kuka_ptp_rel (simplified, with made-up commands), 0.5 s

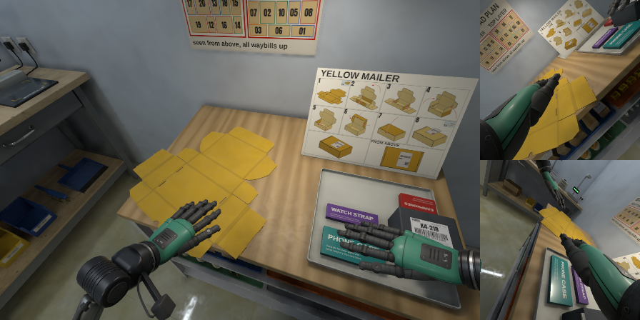R joints -16 39 27 143 81 -75 -34, 352 -213 865, 14 20 -97, 55 80 24, 28, tips 55 104 74, 26 140 101, 5 153 102, -17 145 98, -40 121 88. L joints -3 42 10 141 54 -68 -5, 425 198 865, 21 -13 -97, -80 55 -24, 28, tips 56 -104 74, 26 -140 101, 4 -153 102, -17 -145 98, -40 -122 85. Torso joints 189. Base. Camera 211 45 1392, 68 5 -73, -2 -100 -9

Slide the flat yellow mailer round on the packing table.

R: PTP_REL {A1 0.15, A2 0.12, A3 -0.19, A4 -0.04, A5 -0.11, A6 0.04, A7 0.15}
R: GRIP(27.2)
L: PTP_REL {A1 0.03, A2 0.01, A3 0.01, A4 -0.15, A5 0.10, A6 0.05, A7 -0.09}
L: GRIP(27.1)
SET_base({forward 20.1, left 49.6, turn_left -2.53})
